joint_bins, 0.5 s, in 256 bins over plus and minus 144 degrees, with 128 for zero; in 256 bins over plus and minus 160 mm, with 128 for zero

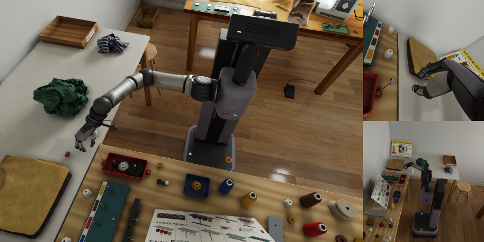R joints 112 104 85 88 -112 -61 28, 412 -606 896, 20 -5 -98, 74 -64 19, 20, tips 13 23 104, 20 56 105, 6 56 105, -8 34 55. Torso joints 610. Base. Camera 761 -202 1728, -55 -3 -83, -14 99 6

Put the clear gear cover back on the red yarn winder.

128 124 126 117 124 128 142 64 128 128 128 128 128 128 128 128 128 128 128 128 128 128 128 128
